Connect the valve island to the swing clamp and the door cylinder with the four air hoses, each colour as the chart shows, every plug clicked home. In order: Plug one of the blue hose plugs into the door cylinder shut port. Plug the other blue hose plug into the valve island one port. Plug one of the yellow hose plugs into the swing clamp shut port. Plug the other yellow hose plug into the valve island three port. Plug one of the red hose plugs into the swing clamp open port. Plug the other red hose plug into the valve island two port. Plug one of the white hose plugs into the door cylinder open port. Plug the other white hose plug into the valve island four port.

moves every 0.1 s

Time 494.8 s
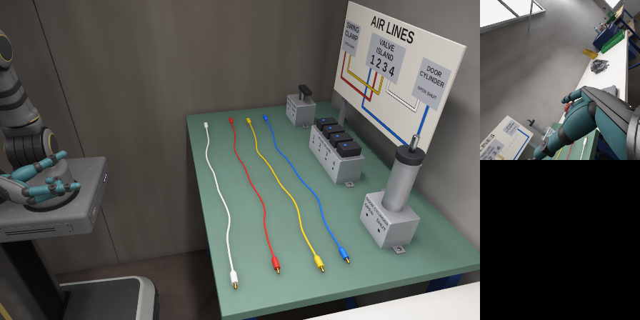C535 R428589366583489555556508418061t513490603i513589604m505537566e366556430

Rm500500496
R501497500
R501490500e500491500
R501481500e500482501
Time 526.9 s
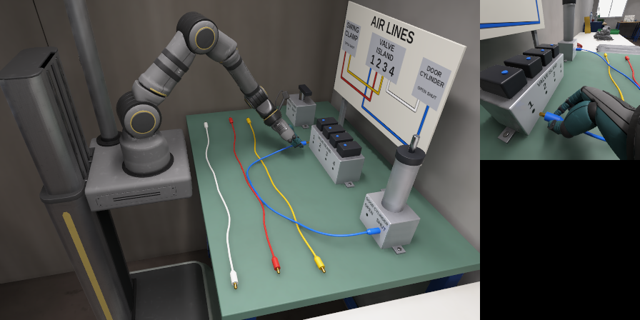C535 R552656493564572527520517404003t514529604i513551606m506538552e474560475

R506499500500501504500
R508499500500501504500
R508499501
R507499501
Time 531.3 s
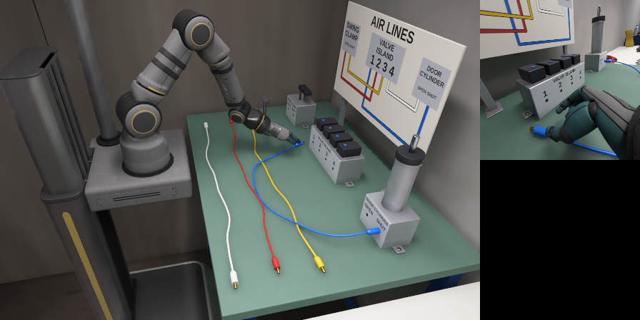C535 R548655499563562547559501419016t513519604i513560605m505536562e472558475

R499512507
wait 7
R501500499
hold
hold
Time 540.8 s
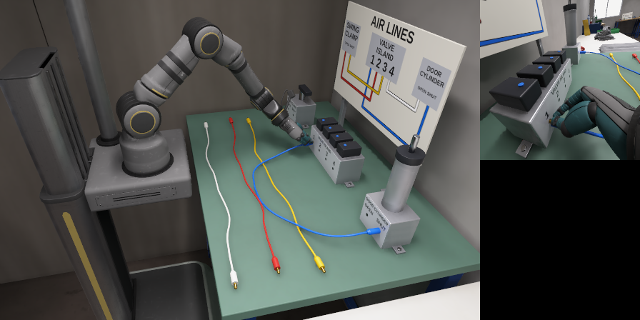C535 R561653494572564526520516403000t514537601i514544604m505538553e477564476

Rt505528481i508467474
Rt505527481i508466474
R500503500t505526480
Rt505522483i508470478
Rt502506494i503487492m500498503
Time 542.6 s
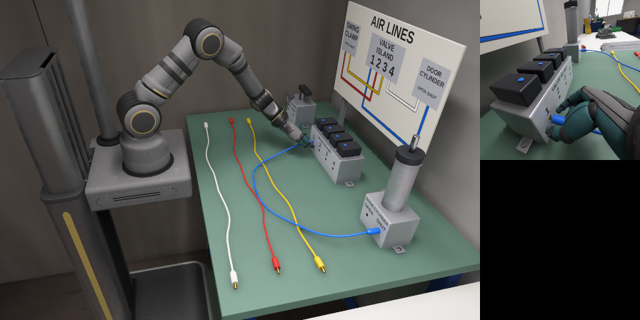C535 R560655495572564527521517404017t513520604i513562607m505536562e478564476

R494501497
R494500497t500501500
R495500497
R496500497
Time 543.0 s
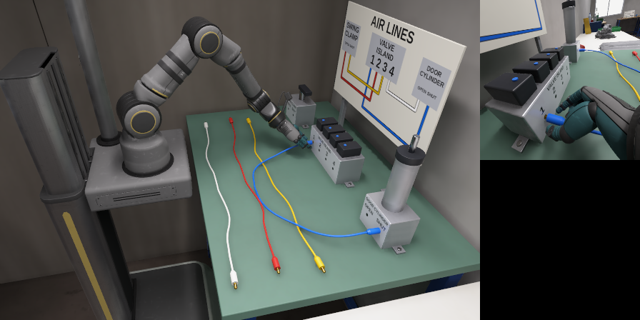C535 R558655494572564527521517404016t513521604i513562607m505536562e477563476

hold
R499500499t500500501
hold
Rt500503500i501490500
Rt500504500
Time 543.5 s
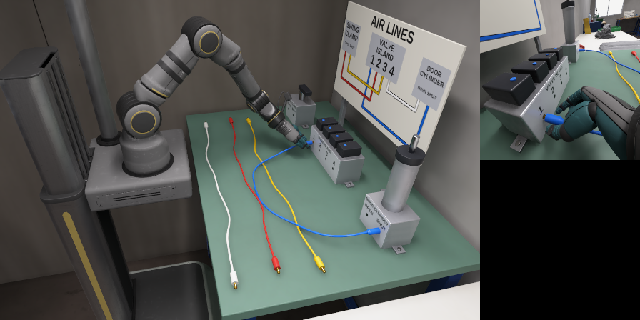C535 R558655494572564527521517404013t513522604i513558607m505536562e477563476

Rt500505500i501490500
Ri501491499
Rt500503500i501492499
Rt500504500i500495499
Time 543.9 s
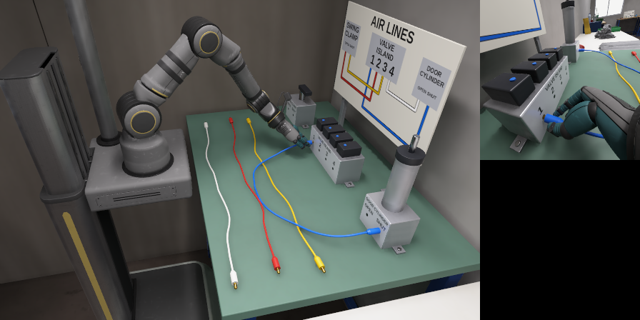C535 R558655494572564527521517404005t513525605i514550607m505536562e477563476

Rt500501500i500495499
R500500500t500508498i501488497m500500499
Rt501515495i503481493m500500497
Rt502520492i504477490
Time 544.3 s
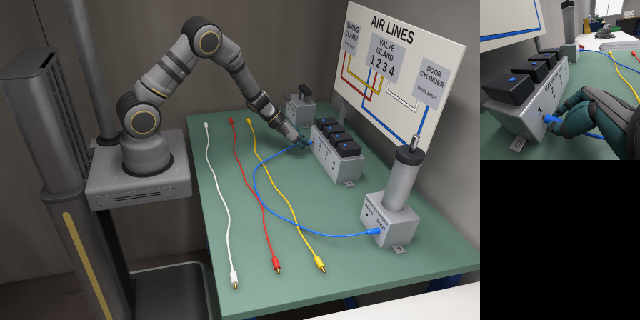C535 R558655494572564527521517404003t513526605i516548607m505536560e477563476

Rm500500497
Rt501518493m500500497
R500500500500500500500
Rm500500497
hold
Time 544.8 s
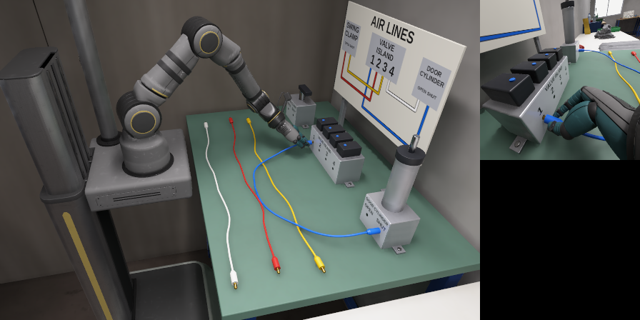C535 R558655494572564527521517404003t513527604i513547606m505537556e477563476

hold
R502500501t503529487i507468482m500501498
R504499501t505539476i510459469
R505498502t505540475i510458468m500501498
R507498502t506540475i511457468
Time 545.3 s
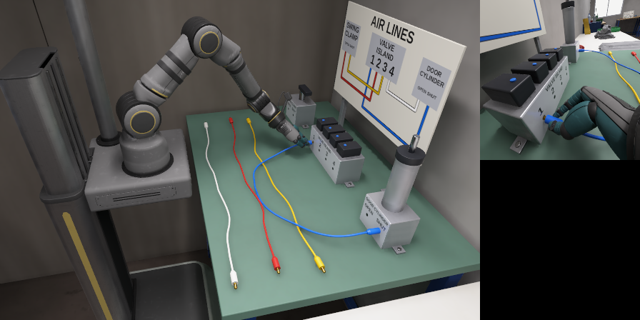C535 R558655494572564527521517404002t513528604i513547606m505538554e477563476

R508498502
R509499502t507538477i511455467m500500499
R509499503t508536478i512454466
R510499503
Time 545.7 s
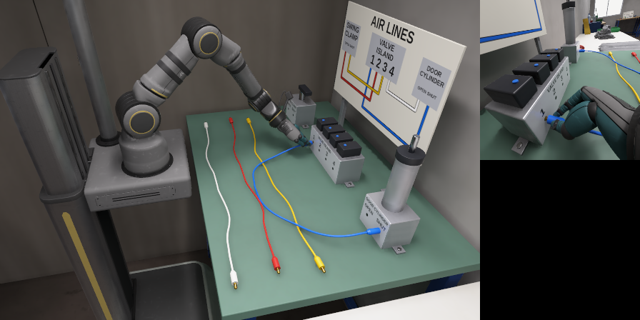C535 R559655494572564527521517404000t510531603i513550607m505538553e477564476

hold
R508503504
Rt506525485i508465474
R503507502t508523486i506474479
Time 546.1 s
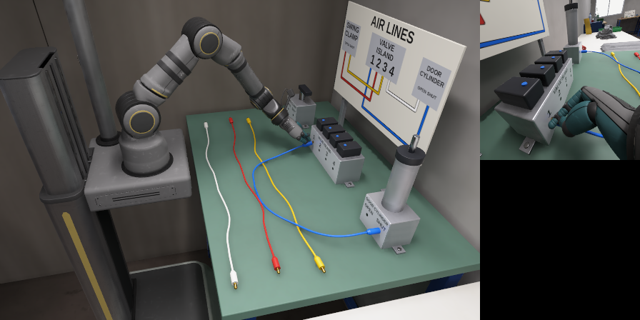C535 R561654495572564527521517404000t510548595i519519592m505538553e478564476

Rt507516492i502492493
R501500500i502492493
Rt507513492i502489490
Rt507513491i503488489
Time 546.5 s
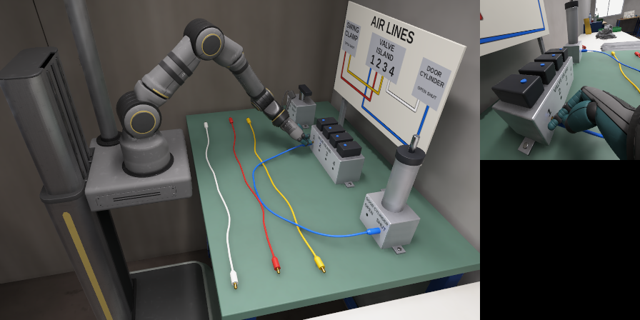C535 R562655495572564527521517404000t511552594i518520594m505539553e478565476

Rt506513491
Rt505509494i503489490m500499499
Rt504506496i503493493
Rt501495502i500506503m500498502
R499500499t497478508i497528511m500498504
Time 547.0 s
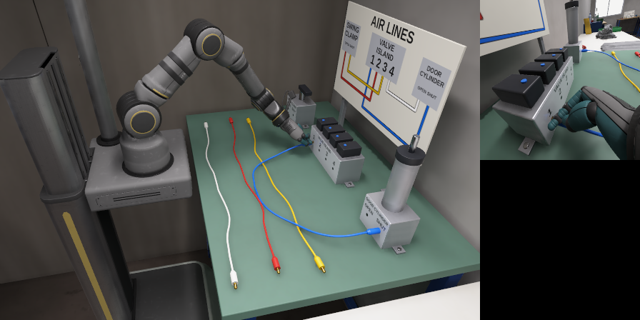C535 R562655495572564527521517404000t512552594i519519592m505540554e478565476

R497500498t496469509i496536513m500496506
R495501499t496470508
R494502500i498528508m500499504
R494504502t499472507i500523506m500500504
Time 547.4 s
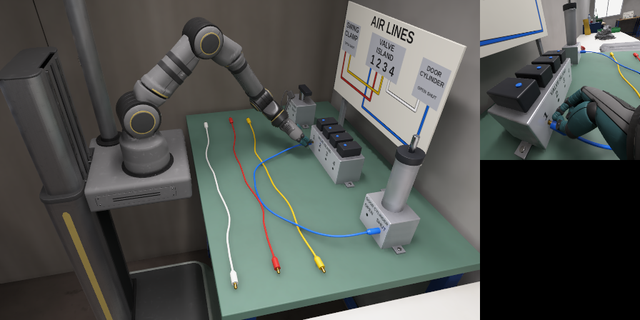C535 R560654493572564527521517404000t509540597i515548604m505536560e477564476

R495505503t500472507i499512502
R495506502t500472506i499503500
R495506502t500475505
R495501498t501498501i499499500
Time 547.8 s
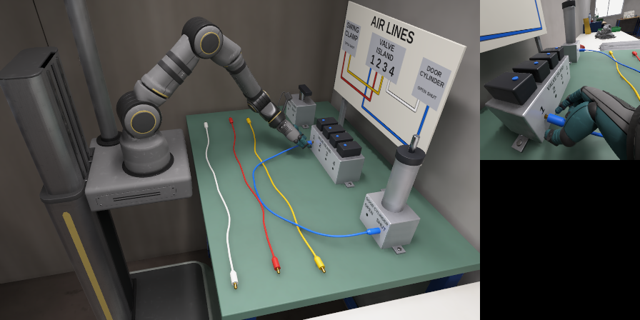C535 R558656494572564527521517404024t512511604i514559606m505536563e477564476

Rt500508500
Rt500511500
Ri499499500m501500500
Ri499495500
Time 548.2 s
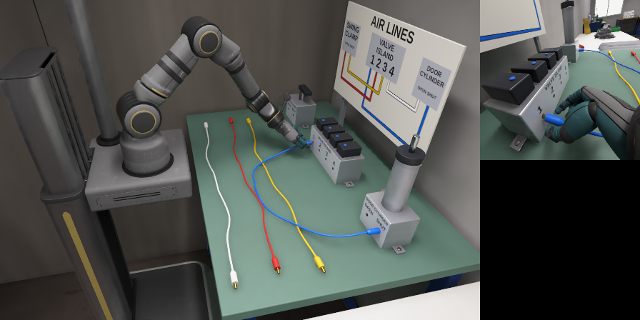C535 R557655494572564527521517404016t512519605i514559606m505536563e477563476

Rt500505500i499494500
Rt500505500i500494500
Rt500505500i500493500
Rt500505500i501493500
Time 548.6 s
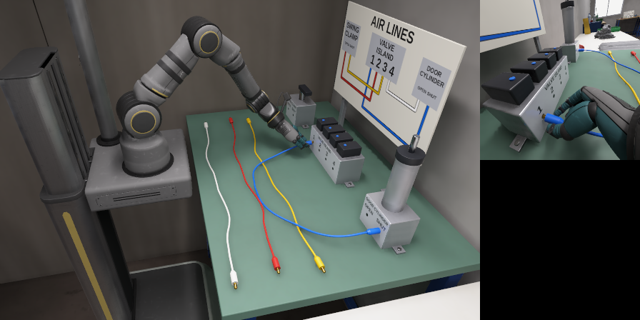C535 R557655494572564527521517404008t513524605i513552606m506536563e477563476

Rt500505500i500497499m499500500
Rt500505500
Rt500503499i501493498
Rt501509497i503485496m500500498
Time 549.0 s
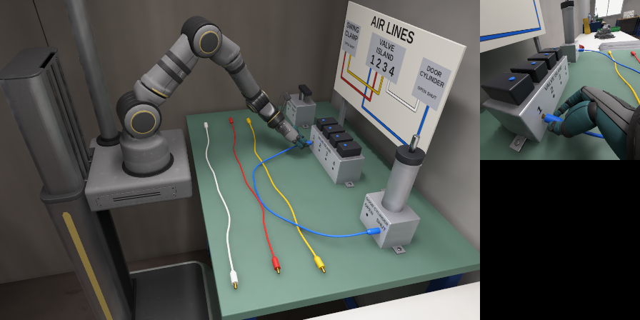C535 R557655494572564527521517404004t513527605i513551606m505536563e477563476

Rt502515494i504479492m500500497
Rt502519493i504477491
Rm500500497
hold
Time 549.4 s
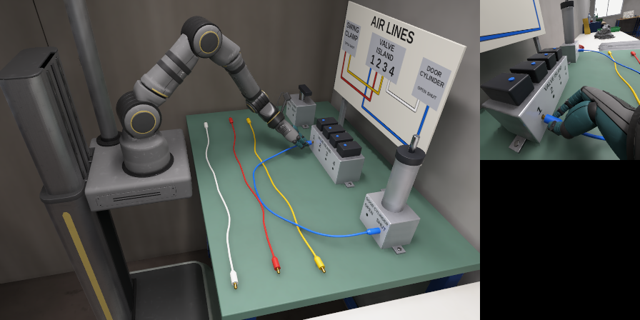C535 R557655494572564527521517404002t513527604i513548606m505536559e477563476

Rt502519493m500500497
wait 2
R503500501t502523490i505475487m500500497
R505499502t504535480i508464476
R506498502t506540475i510460470
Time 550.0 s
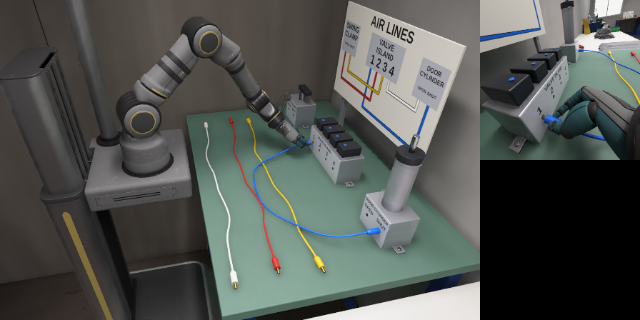C535 R558655494572564527521517404001t512528604i513547606m505537555e477563476

R508498502i510459469m500501498
R507501504t504530481i508467474
R507502504t505523486i507469478
R507503503t503492505i499505502m500499509
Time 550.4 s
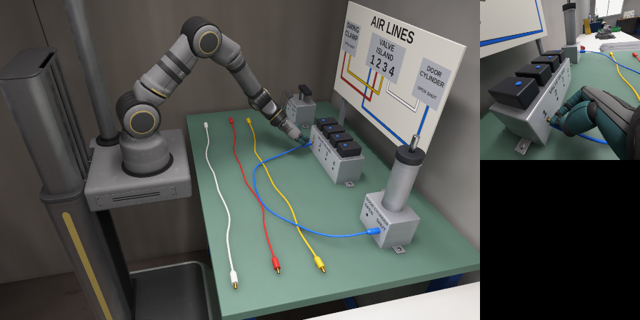C535 R560654495572564527521517404000t509547596i518524595m505538553e477564476

R506501500t503488509
R504499501t503487509
Rt505491506
Rt505499500i500497498m500500501
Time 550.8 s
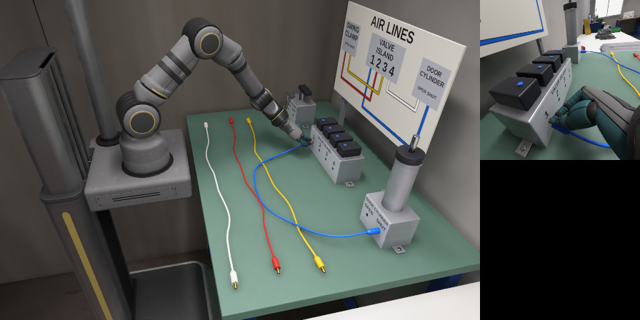C535 R561654494572564527521517404000t508547600i516535602m505537561e478564476

Rt507513491i504482488m500500499
R501500500500500500500t510524480i507472476m500500498
Rt510523482i506477479m500500498
R500499498t509521484i504482484m500500498
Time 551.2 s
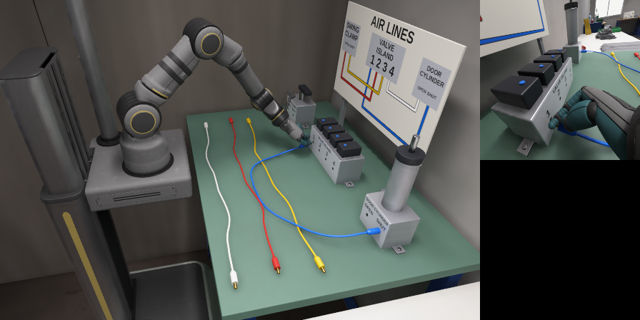C535 R561654495572564527521517404000t509552595i519518590m505539558e478564476

Rt508518487i501494495m500500498
Rt508516488i501495496m500500498
Rt507515489i502493493
Rt505511492i502495495m500500498
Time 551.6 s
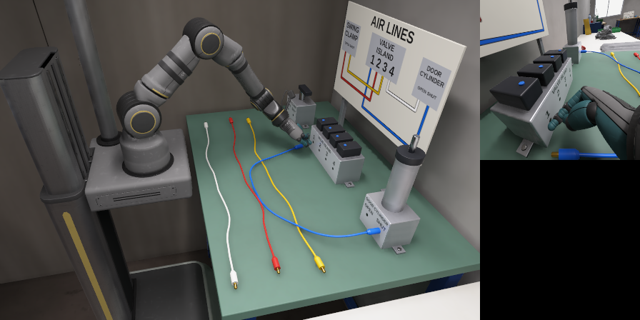C535 R561654495572564527521517404000t511554594i519519592m505541557e478564476

Rt503504498i501501501m500501498
Rt501502498i501504504m500500499
Rt498491504i499517510m500498501
Rt500474508i497531512m500496503
Rt499468509i497533512m500495505
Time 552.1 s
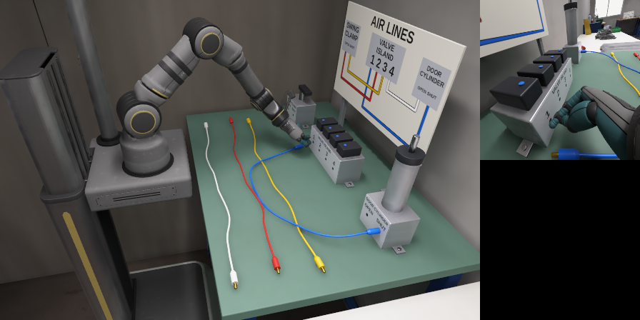C535 R561654495572564527521517404000t509548596i516530599m505541558e478564476

Rt501472507i500529508
Rm500498503
Rt502493501i500507500
Ri499503500
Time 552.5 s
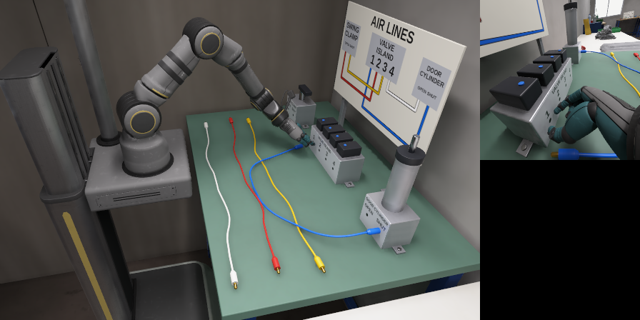C535 R561654495572564527521517404014t510521603i516558606m505537562e478564476

R497498499t502497501i498505499
R489493498i498503499
R482491498499498499500
R478493499497493498500i499500500
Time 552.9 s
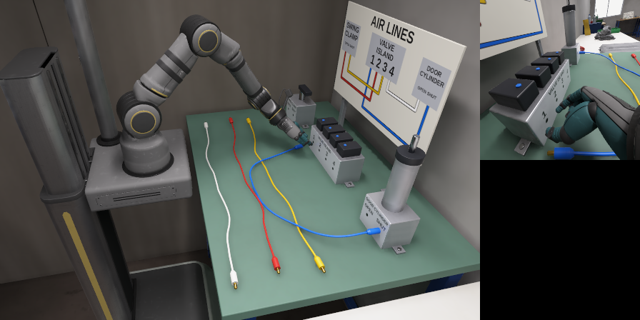C535 R558652494572564527521516404019t512518604i514561605m505537562e475561475

R478498501495488497500t501501500i499499500
R480502501493484495500i499499500
R482505501492483494500
R484507502492484494500
